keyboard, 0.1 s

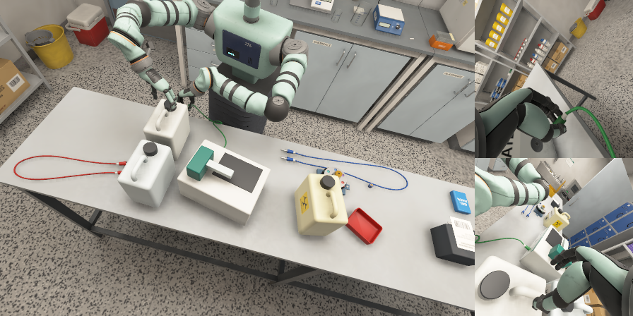R -180 591 567, -3 100 -5, 82 -1 -58, 60, tips 13 3 105, 20 75 105, 5 75 105. L -141 797 739, -4 98 -18, 98 0 -21, 10, tips 13 -27 104, 20 -49 105, 5 -50 105. Base. Camera 853, 9 85 52, 99 -11 0

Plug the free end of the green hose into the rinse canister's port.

R> f8 i1 x1 L> x10
